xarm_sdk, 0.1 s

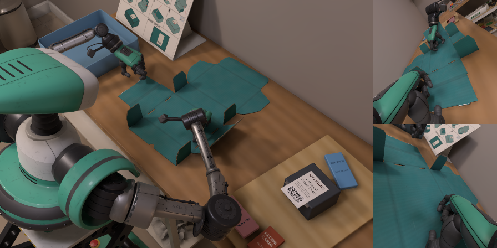R 523 -74 0, 2 1 -100, 78 62 2, 29, tips 15 16 107, 16 78 108, 6 44 74, -10 40 66, -22 39 60. L 538 257 42, 3 -14 -99, -26 96 -15, 28, tips 17 -17 107, 16 -77 107, 6 -43 74, -10 -40 66, -21 -39 60. Base. Camera -132 -768 1157, 43 49 -76, 70 -71 -6
right.set_servo_cartesian([523.2, -73.6, -0.5, 178.9, 0.4, 128.3])
right.set_gripper_position(259)
right.move_thumb(14.7, 16.5, 106.9)
right.move_index(16.0, 77.6, 107.8)
right.move_middle(6.1, 43.8, 74.2)
right.move_ring(-10.3, 40.2, 66.2)
right.move_little(-21.7, 39.1, 59.8)
left.set_servo_cartesian([537.8, 256.8, 41.9, -171.5, -0.3, -165.0])
left.set_gripper_position(252)
left.move_thumb(16.5, -16.7, 106.6)
left.move_index(16.2, -77.0, 107.0)
left.move_middle(6.0, -43.5, 74.2)
left.move_ring(-9.9, -40.2, 65.8)
left.move_little(-21.4, -39.1, 59.7)
base.move(0.0, 0.0, 0.0)

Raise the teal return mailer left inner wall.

right.set_servo_cartesian([523.5, -75.3, -10.9, 178.8, 0.2, 128.3])
right.set_gripper_position(278)
right.move_thumb(15.7, 13.6, 108.8)
right.move_index(16.0, 77.4, 107.3)
right.move_middle(6.1, 43.8, 73.5)
right.move_ring(-9.9, 40.2, 66.1)
right.move_little(-21.2, 39.4, 60.0)
left.set_servo_cartesian([539.5, 255.9, 40.5, -171.8, -0.6, -165.1])
left.move_thumb(15.8, -16.2, 106.2)
left.move_index(16.0, -77.2, 106.9)
left.move_middle(6.0, -43.4, 74.2)
left.move_little(-20.9, -38.5, 59.7)
base.move(0.0, 0.1, 0.0)
